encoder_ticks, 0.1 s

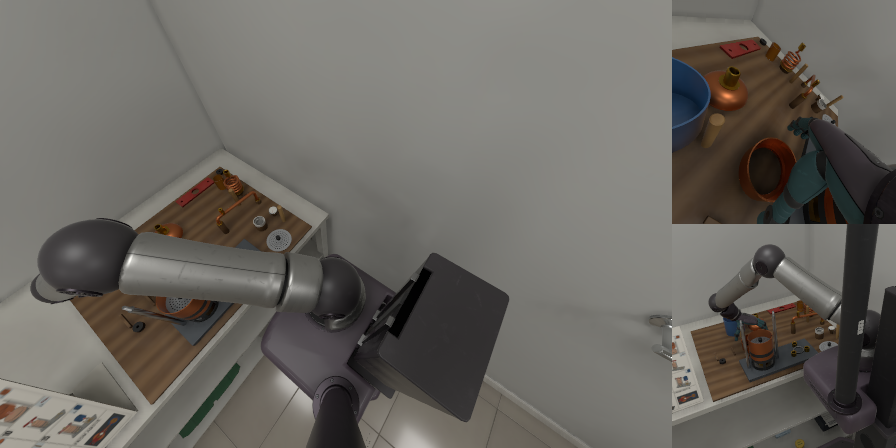R joints -37 61 -5 66 -27 76 131, 564 217 842, -4 -1 -100, 7 -100 0, 96, tips 15 -22 118, 21 116 118, 4 117 120, -12 117 116, -28 114 96. Torso joints 677. Base. Camera -18 101 1547, 30 -42 -86, -81 -58 0
1628,2746,1987,2794,1741,2915,3536,96,15,-22,118,21,116,118,4,117,120,-12,117,116,-28,114,96,677,0,0,2048

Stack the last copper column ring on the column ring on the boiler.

1630,2778,1989,2780,1745,2899,3542,96,15,-10,124,21,104,125,4,104,126,-12,105,122,-28,103,104,677,0,0,2048
